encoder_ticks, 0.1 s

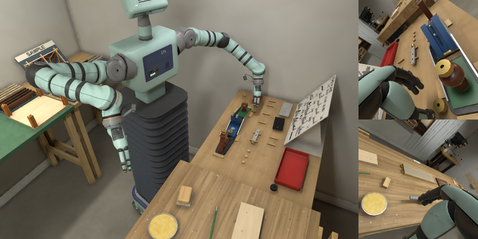R joints 30 114 -28 118 -122 73 -136, 397 -465 421, 0 0 -100, 87 -50 0, 81, tips 13 -10 103, 18 89 104, 3 90 105. L joints 7 74 -36 68 144 -56 -75, 338 519 71, 0 0 -100, -64 76 0, 38, tips 13 -14 104, 20 -64 105, 5 -64 105. Torso joints 432. Base. Camera 972 -768 1081, -55 54 -63, 72 69 -5
2389,3341,1732,3388,665,2880,495,81,13,-10,103,18,89,104,3,90,105,2126,2884,1639,2825,3689,1414,1190,38,13,-14,104,20,-64,105,5,-64,105,432,0,0,2048

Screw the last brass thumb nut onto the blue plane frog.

2389,3341,1732,3388,664,2881,495,81,13,-10,103,18,89,104,3,90,105,2120,2853,1636,2806,3665,1462,1193,38,13,-14,104,20,-64,105,5,-64,105,432,0,0,2048
